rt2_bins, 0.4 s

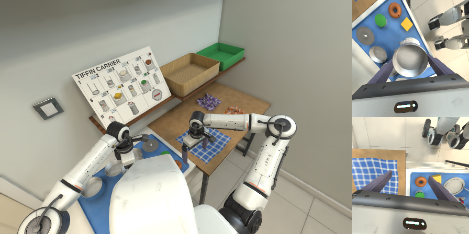R 379 -363 157, 0 0 -100, 0 100 0, 128. L 469 -64 229, 0 0 -100, -96 28 0, 112. Base. Camera 38 -4 900, 59 -43 -69, -62 -78 -5

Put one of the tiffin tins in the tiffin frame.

0 128 128 128 128 128 128 0 128 128 96 128 128 128 43 128 128 128
